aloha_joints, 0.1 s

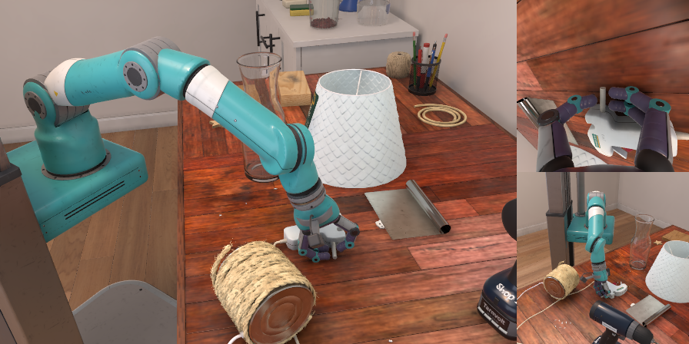R joints 84 64 54 1 51 129, 161 -592 7, 20 -30 -93, -54 76 -36, 13, tips 0 -14 108, 10 14 109, -10 13 109. Torso joints 462. Camera -403 -881 573, 66 53 -53, 60 -80 -5
[1.467, 1.119, 0.942, 0.013, 0.898, 2.245, 0.13, 0.000, -0.014, 0.108, 0.010, 0.014, 0.109, -0.010, 0.013, 0.109, 0.462]

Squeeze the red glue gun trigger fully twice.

[1.461, 1.121, 0.935, -0.033, 0.892, 2.294, 0.13, 0.000, -0.014, 0.108, 0.010, 0.013, 0.109, -0.010, 0.013, 0.109, 0.462]
